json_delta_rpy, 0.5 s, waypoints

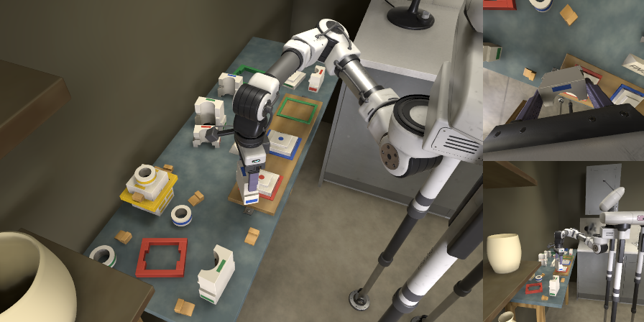R 581 127 126, 2 1 -100, 61 -80 0, 76. Base. Camera 356 678 830, 27 -61 -74, -92 -40 0

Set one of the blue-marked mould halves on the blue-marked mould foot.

{"arm": {"position": {"x": -12.2, "y": -145.6, "z": 15.8}, "rotation": {"roll": -2.6, "pitch": -1.4, "yaw": 40.9}, "grip": 0.60}, "base": {"forward": -0.1, "left": 0.0, "turn_left": 0.0}}
